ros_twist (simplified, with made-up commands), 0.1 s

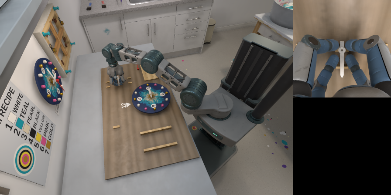R 413 -576 39, 0 0 -100, 36 -93 0, 25, tips 0 -22 157, 22 0 158, 0 22 157, -23 0 157. Base. Camera 678 224 839, -33 -54 -77, -81 58 -6

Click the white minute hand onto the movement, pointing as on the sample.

twist: {linear: {x: 0.000, y: 0.000, z: 0.000}, angular: {x: 0.00, y: 0.00, z: 0.00}}
gripper: {position: 0.024}
thumb: {thumb_x: 0.000, thumb_y: 0.019, thumb_z: 0.000}
index: {index_x: -0.024, index_y: 0.000, index_z: 0.000}
middle: {middle_x: 0.000, middle_y: -0.025, middle_z: -0.004}
ring: {ring_x: 0.021, ring_y: 0.000, ring_z: -0.004}
cmd_vel: {linear: {x: 0.000, y: 0.000}, angular: {z: 0.00}}
